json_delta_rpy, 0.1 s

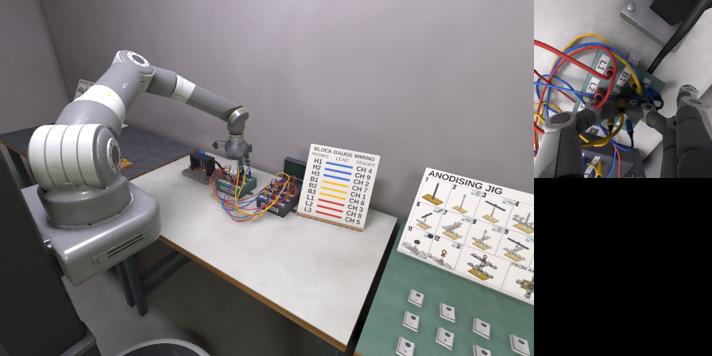R 697 201 74, 8 5 -100, 86 51 10, 6, tips 0 -18 158, 30 101 174, 0 11 160, -30 101 174. Camera -100 -551 667, 70 52 -49, 61 -79 4

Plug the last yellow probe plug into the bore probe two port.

{"arm": {"position": {"x": 0.0, "y": -0.5, "z": -0.7}, "grip": 0.00}}
